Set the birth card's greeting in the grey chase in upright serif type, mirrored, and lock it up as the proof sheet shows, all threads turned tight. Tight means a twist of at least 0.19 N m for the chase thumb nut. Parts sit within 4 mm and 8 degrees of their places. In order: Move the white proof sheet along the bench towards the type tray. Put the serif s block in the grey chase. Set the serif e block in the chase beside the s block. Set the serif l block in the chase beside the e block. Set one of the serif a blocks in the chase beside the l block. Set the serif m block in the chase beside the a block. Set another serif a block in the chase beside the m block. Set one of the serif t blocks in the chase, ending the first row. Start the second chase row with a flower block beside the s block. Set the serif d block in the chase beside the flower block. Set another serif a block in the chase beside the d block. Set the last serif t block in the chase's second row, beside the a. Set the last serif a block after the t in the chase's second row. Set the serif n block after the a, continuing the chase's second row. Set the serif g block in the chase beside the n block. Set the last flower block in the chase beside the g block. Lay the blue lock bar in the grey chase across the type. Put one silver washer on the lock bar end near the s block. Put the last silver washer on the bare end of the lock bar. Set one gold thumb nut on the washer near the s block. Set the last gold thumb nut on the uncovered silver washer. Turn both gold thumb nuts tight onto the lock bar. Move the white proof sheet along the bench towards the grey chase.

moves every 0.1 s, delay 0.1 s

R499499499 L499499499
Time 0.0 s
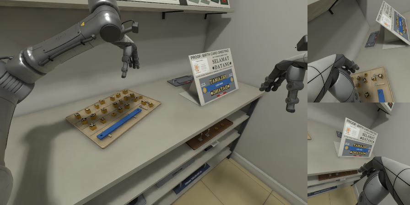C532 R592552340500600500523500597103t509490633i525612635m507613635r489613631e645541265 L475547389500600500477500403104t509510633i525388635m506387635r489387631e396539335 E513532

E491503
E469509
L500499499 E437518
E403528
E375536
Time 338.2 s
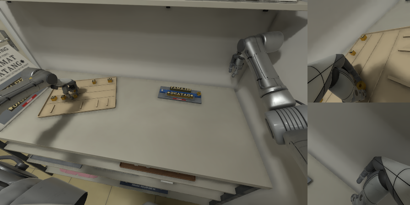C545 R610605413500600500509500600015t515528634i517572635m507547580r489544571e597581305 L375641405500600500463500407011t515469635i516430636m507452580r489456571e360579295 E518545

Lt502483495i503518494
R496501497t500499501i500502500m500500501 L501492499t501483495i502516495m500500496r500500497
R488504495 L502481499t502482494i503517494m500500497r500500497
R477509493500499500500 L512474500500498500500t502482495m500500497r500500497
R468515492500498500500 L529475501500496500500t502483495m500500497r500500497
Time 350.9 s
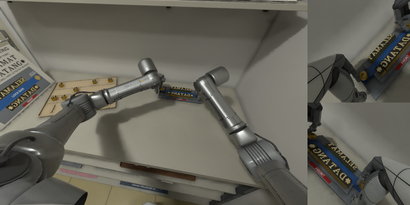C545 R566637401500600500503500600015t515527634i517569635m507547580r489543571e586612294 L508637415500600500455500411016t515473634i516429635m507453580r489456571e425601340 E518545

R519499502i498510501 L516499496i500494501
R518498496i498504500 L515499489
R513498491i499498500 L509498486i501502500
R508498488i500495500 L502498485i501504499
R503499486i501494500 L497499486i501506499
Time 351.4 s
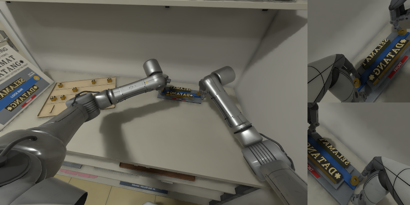C545 R572637401500600500503500600020t515527634i515580636m507547580r489543571e588611293 L513637412499600500455500411022t515474634i516418636m507453580r489456571e428601341 E518545

R498499486i501495499 L492500487i500509499
R493499488 L487500491i500511499
R488499491i501497499 L484500496i499511499
R485499496i501497499 L482500503i499509498
R483500501 L485500508i498502499
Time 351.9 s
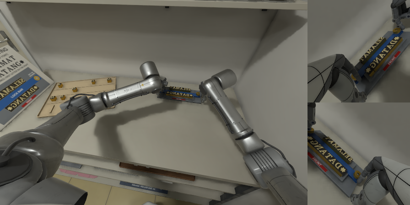C545 R570637395500600500504500600017t515527634i516573635m507547580r489543571e589615289 L508637407499600500455500411016t515474634i517429635m507453580r489456571e422602339 E518545

R486500507 L491500511i499498500
R491501511i500504501 L497499513i499496501
R497500513i499506502 L503498513i500496501
R503500513i499509502 L509499510i500495501
R509500512i498511503 L513500506
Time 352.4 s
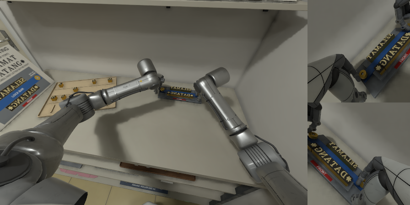C545 R565637400500600500503500600014t515527634i518567634m507547580r489543571e586613292 L506637414500600500455500411017t515473634i516428635m507453580r489456571e423601340 E518545

R515500509i498512502 L515499502i500496501
R518499503i497510501 L516499496
R518499496 L515499489
R512498491i499498500 L510498485i501503499
R508498488i501495500 L503498483i501505499
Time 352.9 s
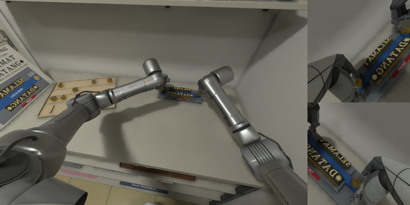C545 R572637401500600500503500600021t515527634i515580636m507547580r489543571e587611293 L512637413499600500455500410021t515473634i516419636m507453580r489456571e428601341 E518545

R503499486 L497499485i501507499
R498499486i501495499 L492500487i501509499
R493499488i500496499 L487499491i500511498
R488499491i500496499 L483499496i499510498
R485499496i501496499 L483500502
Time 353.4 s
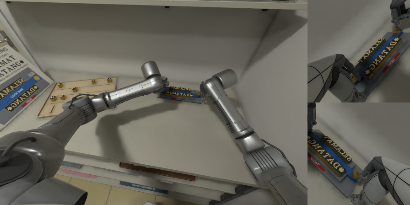C545 R571637396500600500504500600019t515527634i515576636m507547580r489543571e589615289 L510637407500600500455500411017t515474634i518428635m507453580r489456571e424603339 E518545

R483500501 L486500507e493494502
R486500507 L491500511i500497501
R491501511i500504501 L497499513i500495501
R497500513i499506502 L503499512
R503500513i499509502 L508499511i499494501
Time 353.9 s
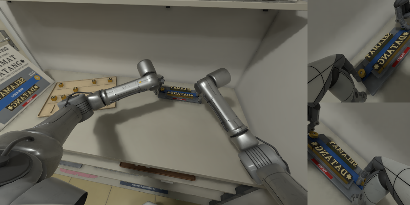C545 R566637398500600500503500600014t515527634i518567634m507547580r489543571e587614291 L506637413500600500455500411015t515473634i517431634m507453580r489456571e422600340 E518545

R509500512i498511502 L513500507i499493501
R514500509i498513502 L517499502i499493501
R516500504i497512502 L515499498
R511499500
Ri499499500
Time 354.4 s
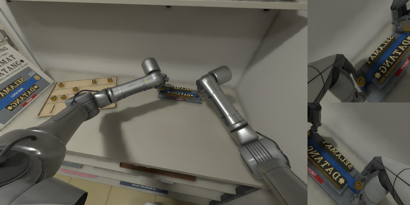C545 R570638402500600500503500600021t515527634i516580636m507547580r489543571e586610294 L511637415499600500455499411020t515473634i516421636m507453580r489456571e428600341 E518545

Ri500495499 Li500502500
Ri501494499 Li501503500
Li501505500
R501499499i501495499 L501499497
R505499496i501494499 L504499493i500506499
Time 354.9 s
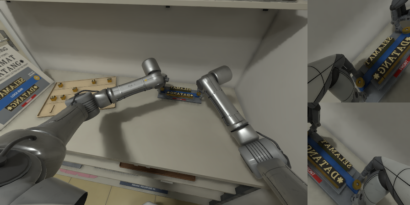C545 R570637403500600500503500600020t515527634i516578636m507547580r489543571e586610294 L511637415500600500455500411020t515474634i516421636m507453580r489456571e428600341 E518545

R510499493 L506499489i500507499
R510499489i500493499 L505499485i501508499
R508499485e510504492 L502499483i501511499
R502498484i500492499 L495500484i501514498
R496499484 L489500487i501515497
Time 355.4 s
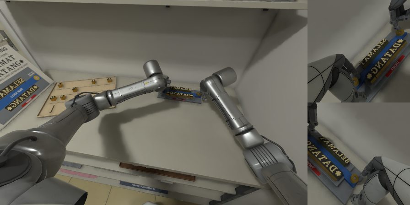C545 R573637399500600500503500600020t515527634i516580636m507547580r489543571e589612291 L513637409500600500455500411021t515474634i516420637m507453580r489456571e427601340 E518545

R488499484i501494499 L484499494i500511497
R482500487i501498500 L484500500i499503499
R480500499i500503501 L487500505i499495501
R481500512i499504501 L491499508i499493502
R489499521i499504500 L496499511
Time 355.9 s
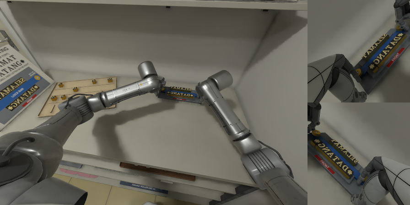C545 R566637395500600500503500600016t515527634i517572635m507547580r489543571e588616289 L506637409499600500455500411016t515473634i517430634m507453580r489456571e422602339 E518545

R500499523e496479518 L500499513
R513499520e504480514 L506499512i499494501
R521499514 L511499509i499493501
R516499506 L517499507i500492501
L519498506i500493501
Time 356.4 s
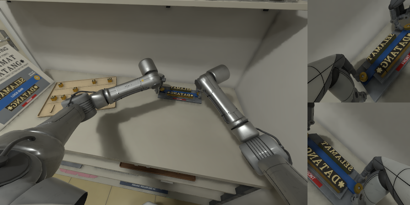C545 R569638405500600499503501600018t515527634i516575635m507547580r489543571e587608296 L508638415499600500456499410017t515473634i516427635m507453580r489456571e425600340 E518545

L514498502
L505498500i500501500
Li500503499
Li500504499
R501499499500497500500 L500499499500498500500
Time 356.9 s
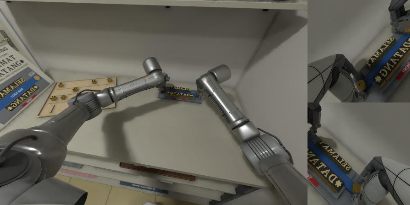C545 R569637405500600500503500600018t515527634i516575635m507547580r489543571e587607296 L512637417499600500455500411019t515474634i516424635m507453580r489456571e430600342 E518545

R500498499500483500500 L502499498500484500500i500501500
R500498499500468500500 L503498498500469500500
R501498498500461500500 L503499498501461500500e533509499
R501498498501459501500 L502500499501462500500
R500498499501458501500 L500500499501476501500
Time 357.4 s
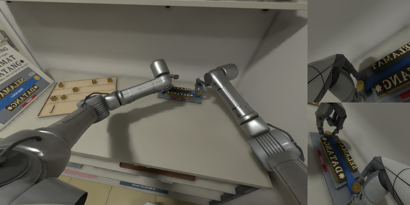C545 R569637405501600499459501591018t515527634i516575635m507547580r489543571e592602297 L513637417501600500498500400018t515474634i516425635m507453580r489456571e437603341 E518545

R500498500500461501500 L500499499500491501500
R499498499500476502500
R498497498500491501500
hold
Ri501499500 L500498498
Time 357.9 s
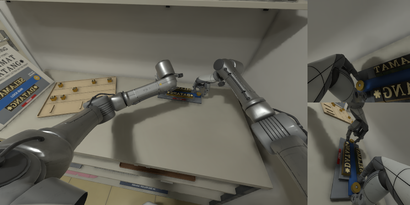C545 R569637405500600500423500564018t515527634i516575635m507547580r489543571e592590304 L513638416500600500512500401018t515474634i516425635m507453580r489456571e443604341 E518545

hold
hold
Rt501505500i500498500 Lt501497500i500503500
R499500498t501506500i500496500 L499499499t501495500i500504500
Li500504500
Rt500502500i499496500 Lt501496500i500505500
